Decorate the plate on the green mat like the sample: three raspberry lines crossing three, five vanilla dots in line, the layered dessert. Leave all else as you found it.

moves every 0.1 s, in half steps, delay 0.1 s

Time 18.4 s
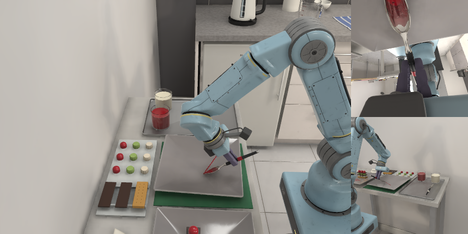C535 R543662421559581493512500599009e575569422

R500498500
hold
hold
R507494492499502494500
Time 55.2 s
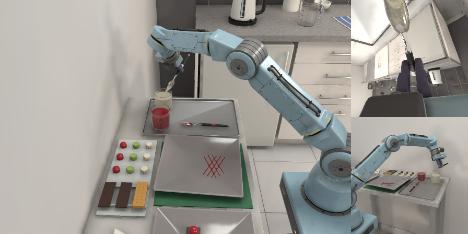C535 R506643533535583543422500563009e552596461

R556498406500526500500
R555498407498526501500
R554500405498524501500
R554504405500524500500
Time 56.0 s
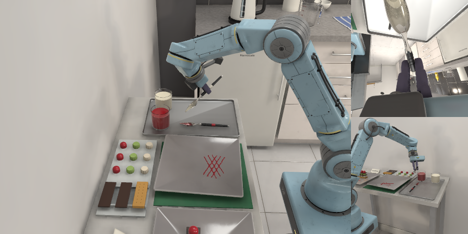C535 R530644492548583528451500587009e570573439

R548510402500526500500
R548512402498526501500
R547512400497526499500
R545512401499526498500
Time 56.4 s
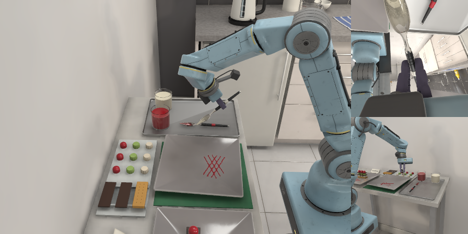C535 R541647470552583518468499595009e580567431

R543512401500526500500
R542510400500526500500
R541510400498524501500
R541512400498524501500
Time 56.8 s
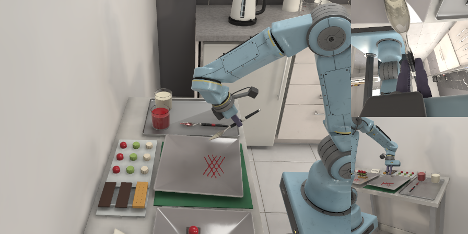C535 R551649449555583508487499599009e589563426

R541514400500526500500
R537522402499524498500
R536528409497520499500
R531530427498514501500
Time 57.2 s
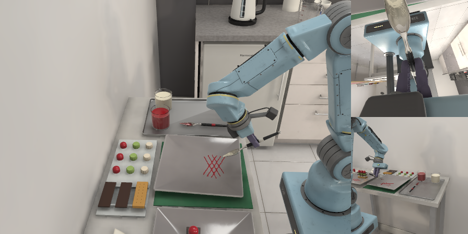C535 R560653427555583498505499600009e596561423

R521524449500508500500
R508514474500506500500
hold
R499500498
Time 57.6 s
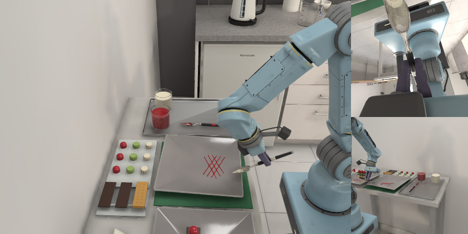C535 R565658416555583493513500599009e597561421

hold
hold
hold
R496504502498500496500
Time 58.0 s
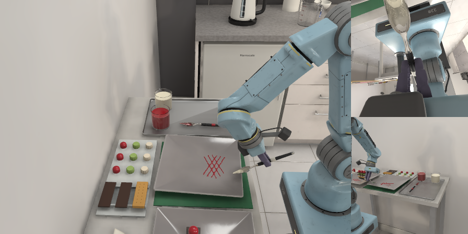C535 R565658415555583493513500599009e597561421

R492508501499500494500
R494510501
R498510501499498498500
R502508499
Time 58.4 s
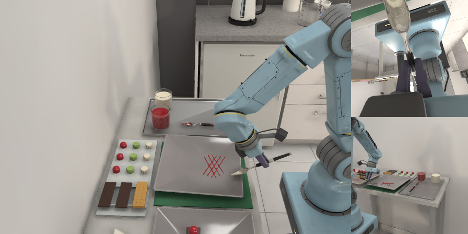C535 R564660415557582493513500599009e593562420

R502508499
hold
hold
hold
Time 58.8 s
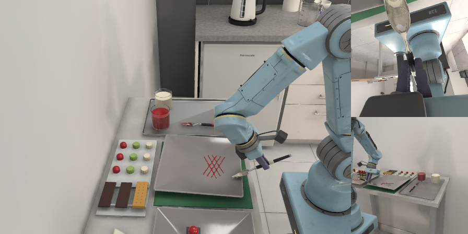C535 R564661415558581493512500599009e592562420

hold
hold
hold
hold
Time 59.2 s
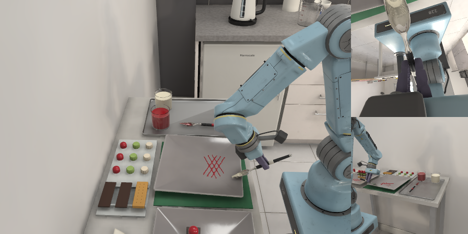C535 R564661415558581493512500599009e592562420

R500498500
R500492500
R500486504
R501486526499500494500
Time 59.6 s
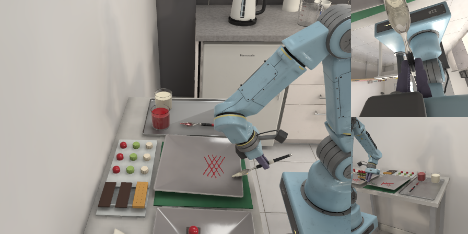C535 R564660415558581493512500599009e593562420

R500490544500500489500
R500500533
R501508513
R503510501500500500500
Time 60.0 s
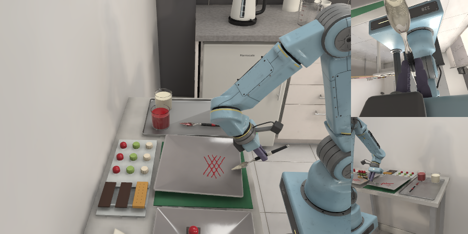C535 R564659422561579492512500599009e591562422

R500508500
hold
hold
hold
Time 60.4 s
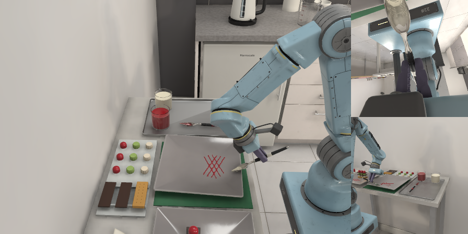C535 R565660422561579492512500599009e590563422

hold
hold
hold
hold
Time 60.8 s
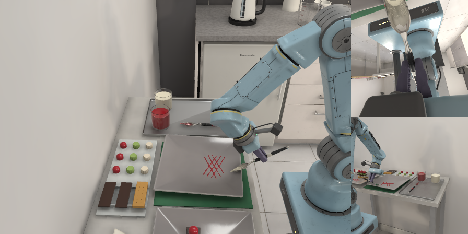C535 R565660422561579492512500599009e590563422

R500498500
R500492500
R500486504
R503488525498500496500
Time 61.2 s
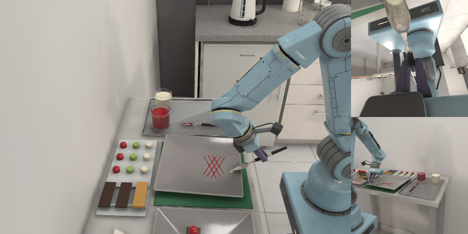C535 R565659422561579492512500599009e592562422

R502494543499500494500
R501502532
R500508511501500497500
R501510502
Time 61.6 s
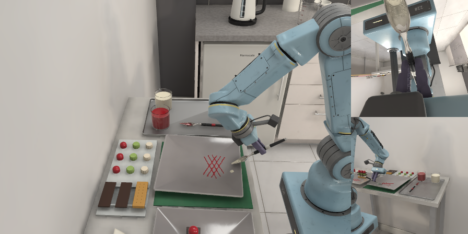C535 R565658428564577492512500599009e590563424

R500508500
hold
hold
hold
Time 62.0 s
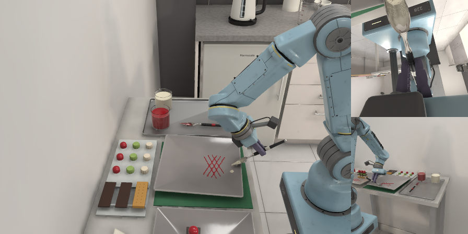C535 R565660428564576492513500599009e589563423

hold
hold
hold
hold
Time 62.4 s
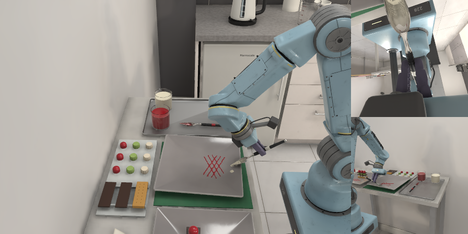C535 R565660428564576492512500599009e589563423

hold
R500492500
R501486502
R501490502
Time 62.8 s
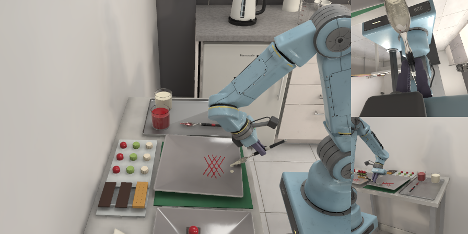C535 R565659428564576492512500599009e589563423

R500496500
hold
hold
R498500486
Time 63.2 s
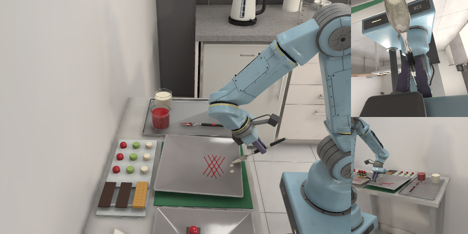C535 R565658429564576492512500599009e590563424

R496500471
R494502457499500498500
R492502449
R495500454499500498500
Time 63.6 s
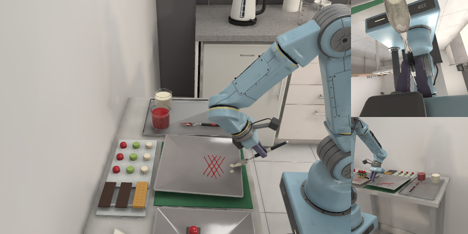C535 R564658423564576492512500599009e590563422

R497500469
R497504484
R500508496
R503510501
